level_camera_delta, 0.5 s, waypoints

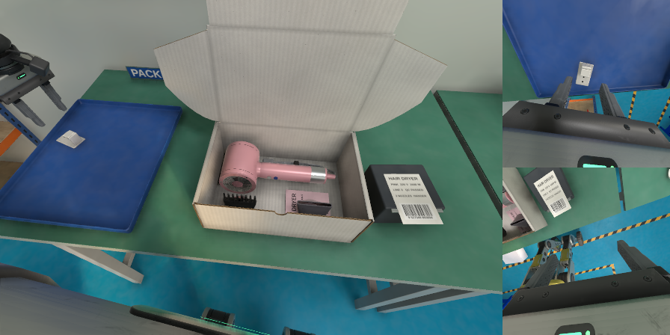R 383 198 90, 0 100 0, 98 0 -21, 110. L -490 385 442, 0 100 1, -42 0 -91, 51. Base. Head 12 54. Camera 497, 0 81 59, 100 0 0

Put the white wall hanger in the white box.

R500500500 L500562502500500500494 B500500499
